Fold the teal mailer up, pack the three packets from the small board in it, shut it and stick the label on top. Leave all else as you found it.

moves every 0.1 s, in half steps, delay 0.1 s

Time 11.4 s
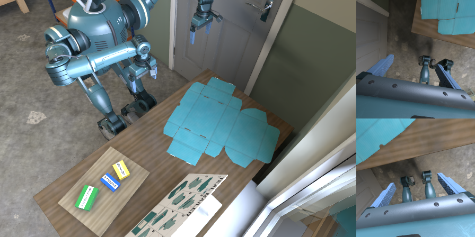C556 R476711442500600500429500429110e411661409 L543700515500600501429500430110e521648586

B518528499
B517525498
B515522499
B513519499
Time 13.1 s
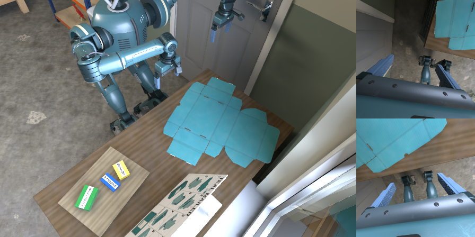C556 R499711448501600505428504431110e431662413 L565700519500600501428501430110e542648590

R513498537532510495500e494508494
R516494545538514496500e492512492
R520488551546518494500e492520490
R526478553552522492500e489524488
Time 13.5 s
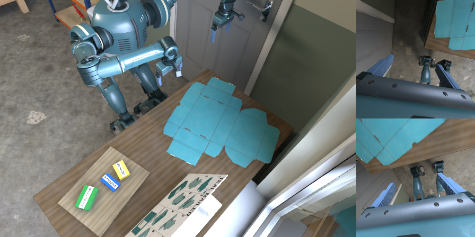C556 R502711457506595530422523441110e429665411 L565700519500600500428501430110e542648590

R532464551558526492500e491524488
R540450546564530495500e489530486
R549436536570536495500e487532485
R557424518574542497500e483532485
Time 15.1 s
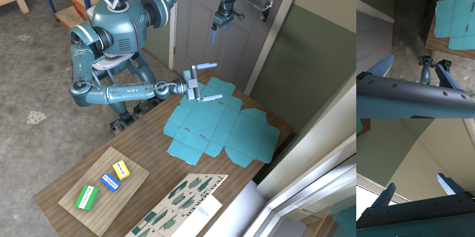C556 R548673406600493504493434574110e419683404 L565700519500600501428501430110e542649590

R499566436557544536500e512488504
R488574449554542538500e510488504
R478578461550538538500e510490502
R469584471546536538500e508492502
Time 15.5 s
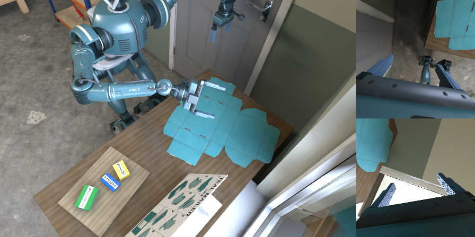C556 R547689392593526475533413536110e421681404 L565700519500600500428501430110e542648590

R461584480544534538500e508488504
R454582490540532538500
R452572498537530536500
R452566504535526533500
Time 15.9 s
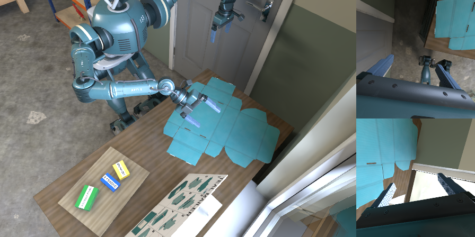C556 R538707389574559468561421495110e423679405 L565700519500600501428500430110e542649590

R454558510531522529500
R455550512525520527500
R461540512521516523500
R468530511517512519500e502490502
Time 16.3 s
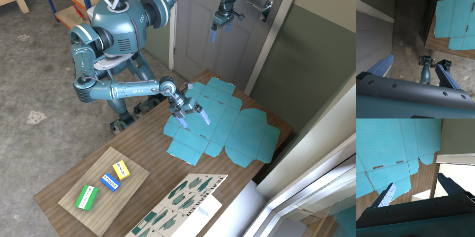C556 R528719391553580472573440468110e423680405 L565700519500600501428501430110e542649590

R476520509511508514500e502490502
R484512505508506510500
R494506504
hold
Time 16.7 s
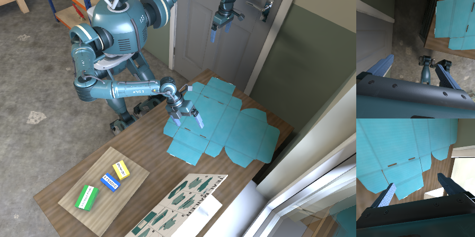C556 R523723393544587476576450459110e424678405 L565700519500600501428501430110e542649590

R500500500
hold
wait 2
L504500502498498500500
L508498506496496500500
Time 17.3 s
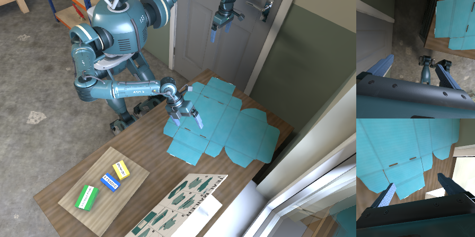C556 R523723393544587476576450459110e424678405 L565700519500600500429500430110e542649590

L513496513494492500500
L519496519492490498500e493506522
L525498523490488498500e491508528
L531498527488484500500e491518532
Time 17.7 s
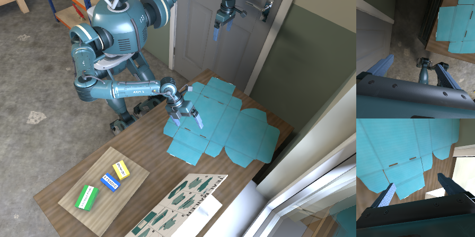C556 R523723393544587476576450459110e424678405 L569699523501600494434496425110e540651595

L535500531486482499500e492528538
L535502533484482499500e492532540
L537506534480480501500e492538540
L539512532480480501500e492546540
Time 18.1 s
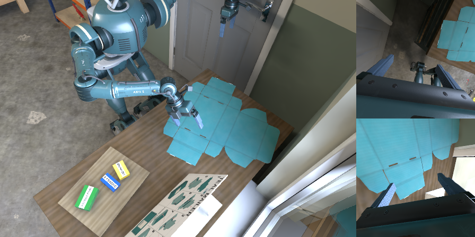C556 R523723393544587476576450459110e424678405 L577699530503598481445485418110e539658604

L537520528478480503500e494552538
R500498500 L535524521478482505500e499558532
L533530515478484505500e501564526
L530536503476486505500e505568518
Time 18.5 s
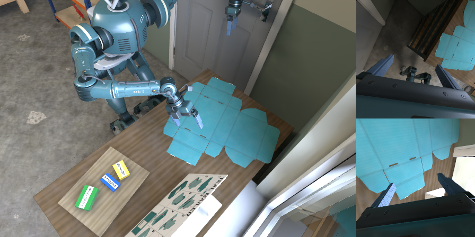C556 R523723393544587476576450459110e424678405 L585705535503593465458469415110e538671611

L528538489476488507500e510568508
L525538473478490507500e516572499
L520540459478494507500e523570487
L514536443478498507500e527566477
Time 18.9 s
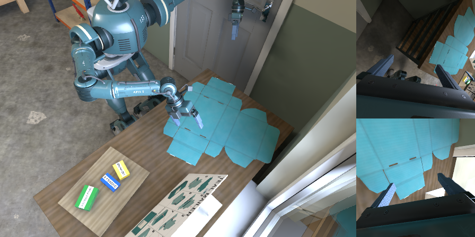C556 R523723393544587476576450459110e424678405 L591713529501585448466451419110e542687611

L509532430482502505500e529562465
L504524414484506503500e532552455
L492524402486506507500e534538447
L478524393487508513500e537534435
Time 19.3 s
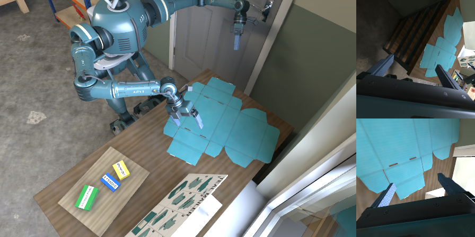C556 R523723393544587476576450459110e424678405 L591720511495578438467440427110e549699601

L463524388491508518500e535530429
L453520386497510518500e533516425
L449514388501510516500e531502421
L444506396504510512500e527492423
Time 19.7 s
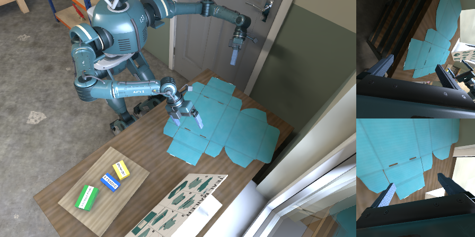C556 R523723393544587476576450459110e424678405 L582724486480575437470434431110e556703584

L444502406504510506500e523488425
L449498416506510502500e517482433
L453496428508510500500e513478436
L457494438508508500500e510470440
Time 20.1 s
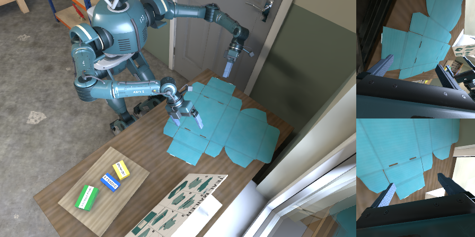C556 R523723393544587476576450459110e424678405 L570724467472577442467436431110e560699568

L462496448508506498500e506472450
L470496459506504496500e504474458
L475496467504504496500e501476470
L481496475504502496500e501480472
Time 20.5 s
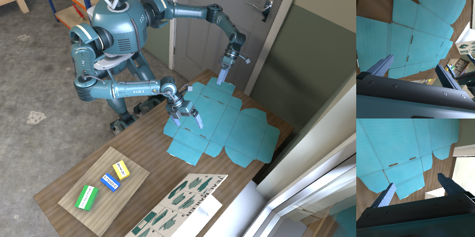C556 R523723393544587476576450459110e424678405 L563723457472580447463440429110e561693558

L487498483504502496500e501484478
L492500492
L496498496
hold
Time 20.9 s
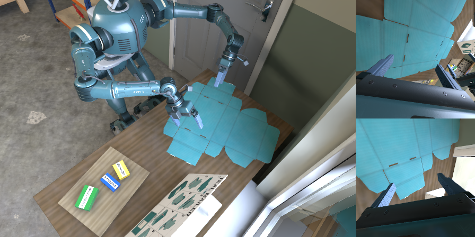C556 R523723393544587476576450459110e424678405 L561723455473582449461442428110e561691555

hold
R500510500500500500484 L500510500500500500484
R500520500500500500468 L500520502500500500468
R500526500 L502524502
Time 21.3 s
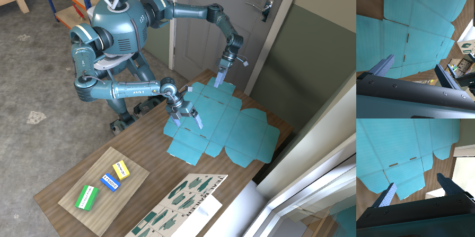C556 R523725393544587476576450459098e424679405 L561725455473582449461442428097e561692556

R500524500500500500464 L502522500500500500465
R500524500 L500522500
R500524500500500500466 L498522500502500500467
R500522500 L500522500
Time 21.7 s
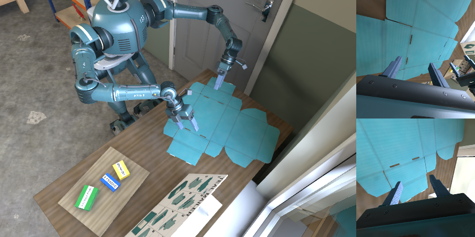C556 R523730393544587476576450459062e424682405 L561730455473582450461443428061e561694556

R498524498500500500468 L500522500500500500469
R498524498 L500522500
R500520500 L500520502
R500512502 L500512500
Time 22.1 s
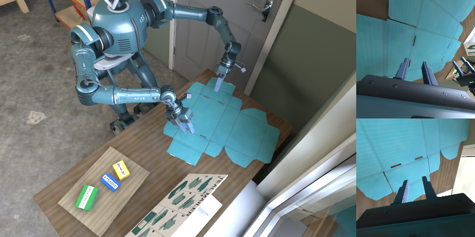C556 R523735393544587476576450459030e423684405 L561734455473582450461443428030e561696556

hold
hold
hold
R502520498 L500516500
R504540498 L502530500
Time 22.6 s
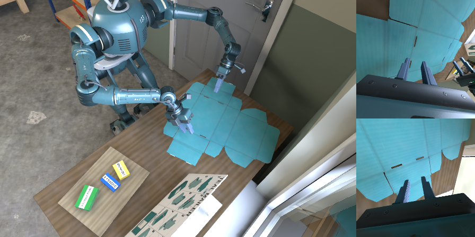C556 R523736393544586476576450459030e424685405 L561735455473582450461443428030e561697556

R504542500 L502536502
R502534500 L500530502
R500528500 L500526502
R500526500e498506500 L500522500
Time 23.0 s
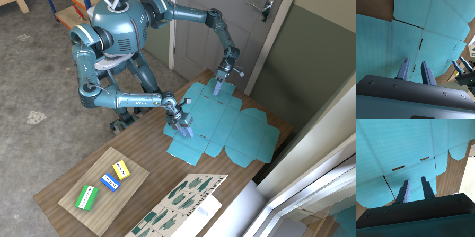C556 R523745393544587476576450459030e424689405 L561742455473582450461443428030e561700556

hold
R498514502 L498512500
R485514513500502502500 L492512508502502500500
R473514527502506502500 L483510517502506500500
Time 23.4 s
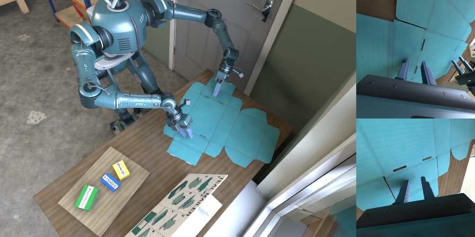C556 R523746393545586476576449459028e423689404 L561743455473582449461443428029e561700557

R460516538502508502500 L479510523502508502500
R456516542502508502500 L477512523502508502500
R456516544504508504500 L477512523502510502500
R456518544504508504500e476498495 L475510525502510502500
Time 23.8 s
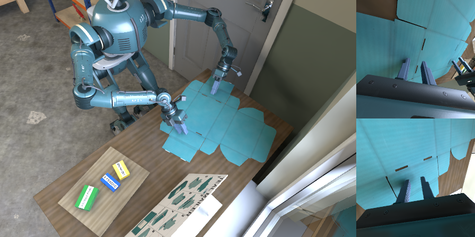C556 R515745400544585472573448455027e417688403 L558743460471582451457443430029e561700561

R456516544504510504500e480492497 L475512525502508502500
R454516544504510504500 L477512523502510502500e499502518
R456516546504508504500 L477510523504510502500e499492514
R456518546504508504500e486506497 L475510523504510502500
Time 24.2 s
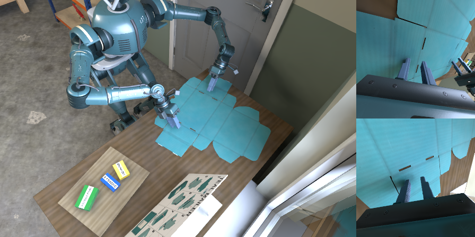C556 R507745408542585469569448450028e413686402 L554743465468582453452443434029e561699565

R456518546504510504500 L475510523502510502500
R454518544504510504500 L475510523502510504500
R454518546504508504500 L475510523502510504500
R454518546504508504500 L475510523504510502500
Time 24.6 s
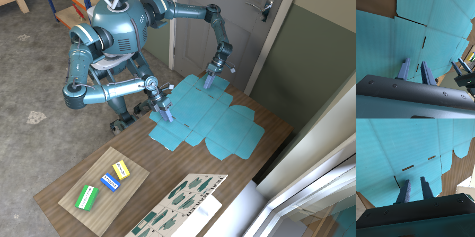C556 R499745417540585466565447446026e410687402 L549743469464582455447442437029e560700569

R454518546506510504500 L475510523504510502500
R456518546506510504500 L475510523502510502500
R460518542504508504500 L475510523502510502500
R466518537504506504500 L475510521502508502500
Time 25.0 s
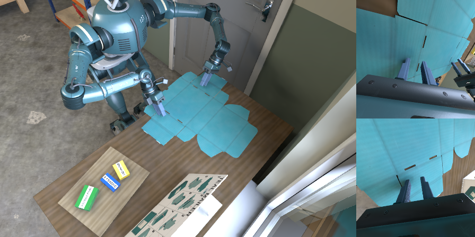C556 R490745425538585464561447441026e409687402 L545743474462582458443443441029e560699572

R479520523 L483510513
L490510506504502504500
hold
L494510502502502502500
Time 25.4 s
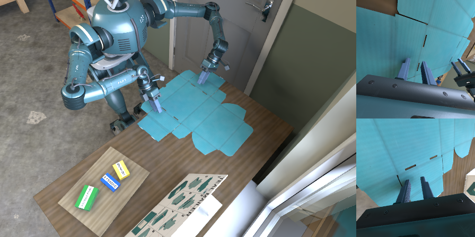C556 R487745428537585463560448440027e409688402 L543743476460582459442443442029e560700573

R494516506504500504500
R494516508
R492518510
R489518516504502504500 L494510504502502502500
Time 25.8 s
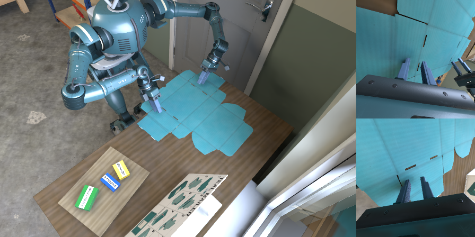C556 R487745428537585463560448439027e409688402 L543743476460582459441443443029e560700573

R485518517 L494512504502504502500
R485520519504502504500 L494512504
R487520517504504502500 L494512504502504502500
R487518517504504504500 L494512504502506502500
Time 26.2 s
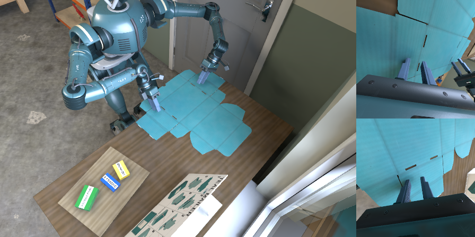C556 R485745431536585462559448438026e410688402 L543743477459582460440443444029e560700573

R491520514
hold
R496518508506500502500 L496512502
hold
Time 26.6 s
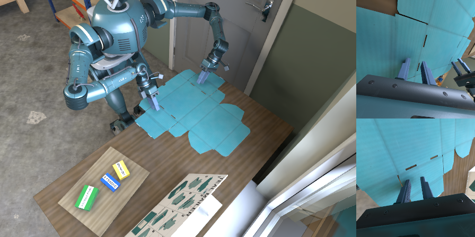C556 R485746432535585461558448437026e411688402 L542743477459582461439443445029e560700573

hold
R496500510 L496492502
R497482516e508480502 L498472500502500502506
R513478533502498502500 L512458489498496504500
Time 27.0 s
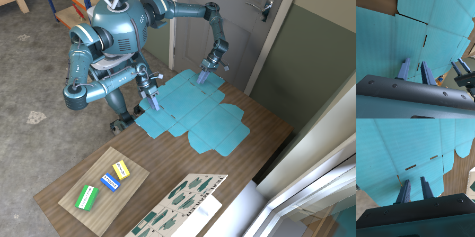C556 R484745433534586463558449436030e412686402 L542742477458582462439443445030e560699573

R526480553 L529460477494490504515
R537490572 L552474460488482507500e503494486
R541496584500498500500 L570482445484476509514e503500480
R542500588 L579486439482472511500e503506474
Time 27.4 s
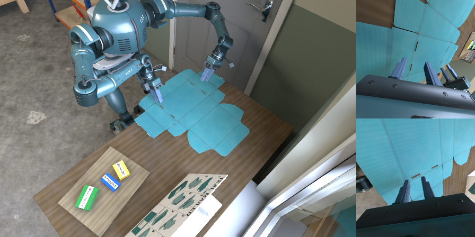C556 R490741445534586463559450437030e430684407 L550734470459577452448437443050e560698570

R542500588500498500500 L581488437482472511514
R544498588500498500500 L583486437480472509500
R542500586500496500500 L583486439480472509514
R537504576 L581486439482472509500
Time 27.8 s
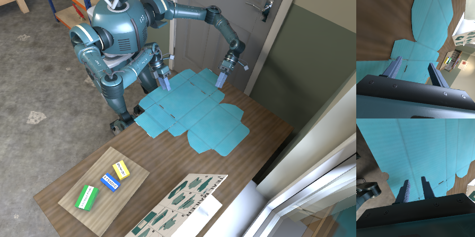C556 R500741465535586463560450438030e451685419 L568731457464566434466425444073e561701562

R530506559 L578486441482472509510
R517516535 L570488449484476509500
R507528514 L558492458486480507503
R502530502 L539494470490484504500e499500474
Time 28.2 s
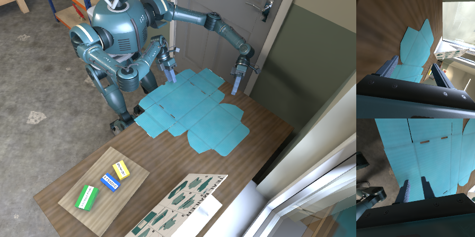C556 R505743476535586464561450438030e459688426 L584728445473554420482416449090e560704551

R502524500 L525496481494490502500
R502522498 L512496491
R502522498e500506498
Re500502498
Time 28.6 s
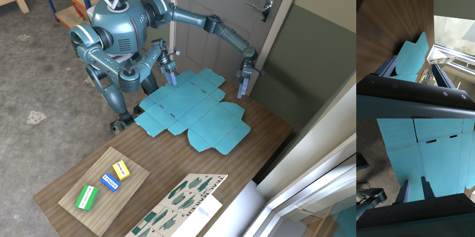C556 R506749476535586464561450438030e459690426 L589727441477550417486414452090e560703549

R500504500
hold
hold
L495510482
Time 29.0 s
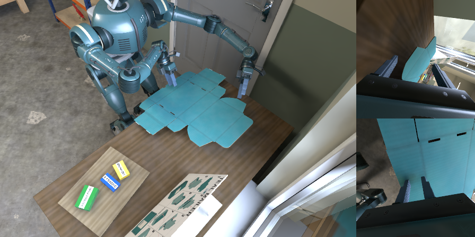C556 R506749475535586464561450438029e459690426 L589727441477550417486414452090e560704549

L488522461
L480530447
L478530445498502500500
L478520453488502504500
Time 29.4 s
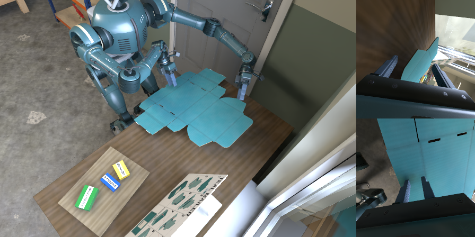C556 R506749476535586464561450438029e459690426 L585732432476550417486414452090e557706540

L479508469478500505495
L483500487470500503500
L486492497466502501486
L492490506466504493500
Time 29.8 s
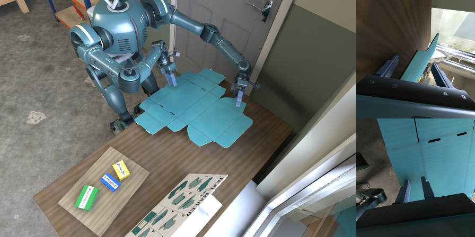C556 R506749476535586464561450438029e459690426 L581733427474534409488406468081e555716540

L494490512467504487489
L493490516469504485500
L493490514469506485493
L494490512473506487500e488526506
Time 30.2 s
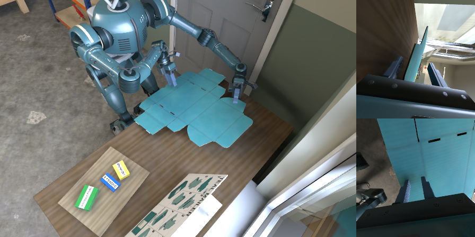C556 R506749476535586464561450438029e459690426 L580731429474513404478403493062e552725544

R500500500500500500506 L494494508480504489500
R498484502 L498496506488502494500
R496470504500500500509
R496466506
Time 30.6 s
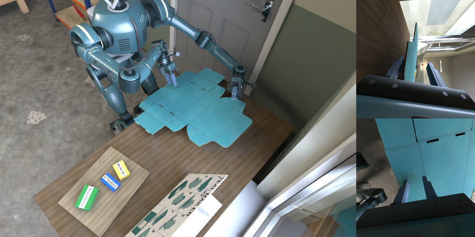C556 R505747476535587464561450438039e459689426 L579730431472502404472404507060e550727545

R496472506500502500515
R498482506498502498500
R498490504498500498522
R498492504498500496500
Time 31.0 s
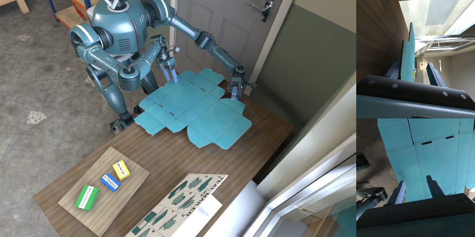C556 R505742477535586463560449438062e460686427 L579730431472502404472404507060e550727545

R498494504496500496522
R498496504
R498496502498500498522
R498498500496500498500e504484506
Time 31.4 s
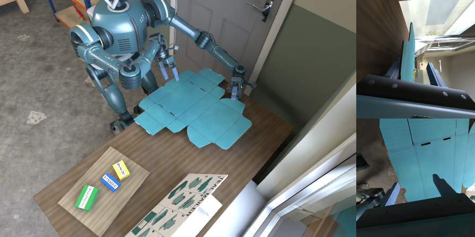C556 R504741478537584462559446439092e460686428 L579730431472502404472404507060e550727545

R498502500496500498512e504480506
R502508498498500498500e502490504
R506516492e498502498
R515532485
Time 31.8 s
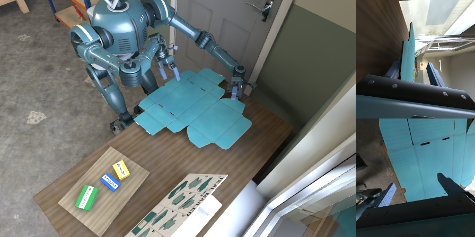C556 R504742477539583460558444440109e461683429 L579730431472502404472404507060e550727545

R521546479
R523550477
R521544479500500500493
R513536487
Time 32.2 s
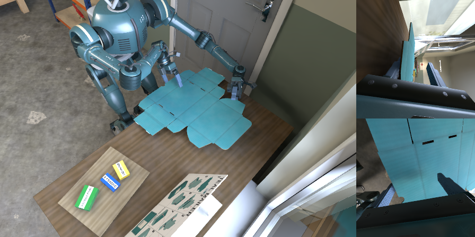C556 R509751473539583460558444440109e460689427 L579730431472502404472404507060e550727545

R506528492502500500483 L500498500500500498495
R504512494506500504500 L496490504494504492500
R502506498510500510494 L494480506487510485491
R502502498515500515500 L492474508483514479500
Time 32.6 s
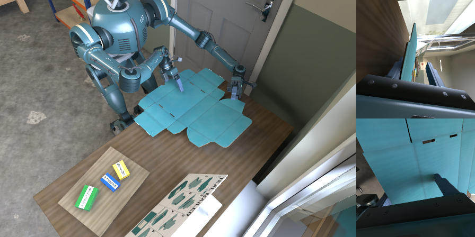C556 R511754471538584461558445440093e459690426 L578728432470500405468406510052e550728544

R500500500519500519493 L490468510481516475494
R498498500521498521500 L489470514481516475500
R500498498523498523489 L487474515481516475493
R500498498525500525500 L483478517483516475500
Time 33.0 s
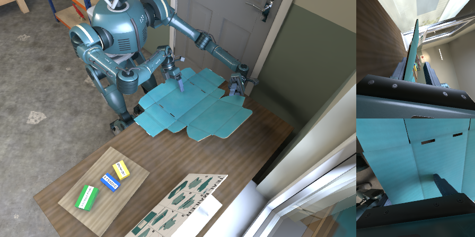C556 R511752471529591471564459435086e456690423 L576722435458493409454416528039e550726541

R502498498525500525491 L479480521485518473493
R502496496523500523500 L477484523485518473500
R502498494523502523490 L477488525485518475493
R504498494523502523500e496506496 L477496525487520475500
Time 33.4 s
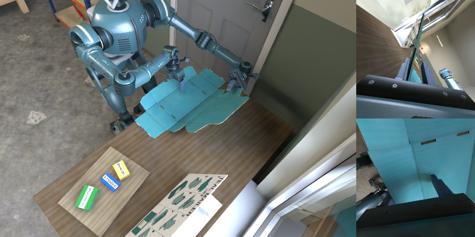C556 R511750471514598485568480430075e454691422 L572718440446492416443431544026e551725541

R504500492523500523489 L477504527489522474493e506484498
R506500490523500521500 L475508527491522474500
R504500492521502521486 L475510523493520476497
R506502490519502519500 L472514507497516482500
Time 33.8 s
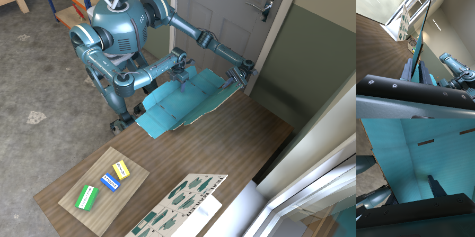C556 R512748470500600501570501429058e454692422 L566718445433497426438448559015e552722540

R508504490517500519486 L468516489498510490500
R508504490515500517500 L465516477
R506504492513500513500 L471516475
R504506494510500506500 L483510483
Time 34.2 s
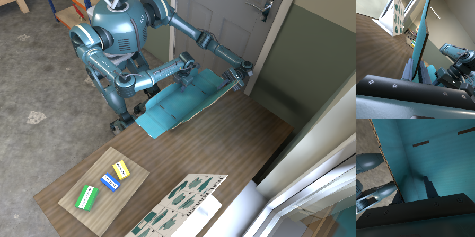C556 R514747468488599512569517429039e456694423 L560721443428500430438453563015e550724538

L492504494500500500497
R500508496502500502500 L498502498
L500502500500500502497
hold
